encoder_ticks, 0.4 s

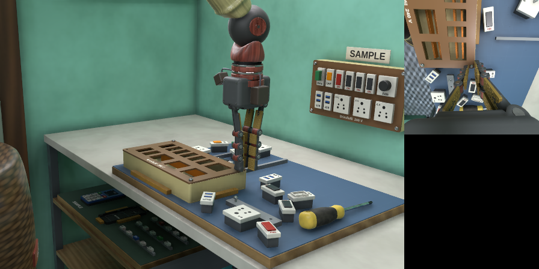R joints -7 20 33 85 0 41 70, 620 71 83, 1 0 -100, 89 45 1, 15. Torso joints 218. Camera 304 -818 380, 24 94 -25, 97 -24 2
1971,2273,2419,3020,2047,2519,2846,15,218

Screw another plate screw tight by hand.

1964,2278,2417,3014,2045,2523,2206,15,218
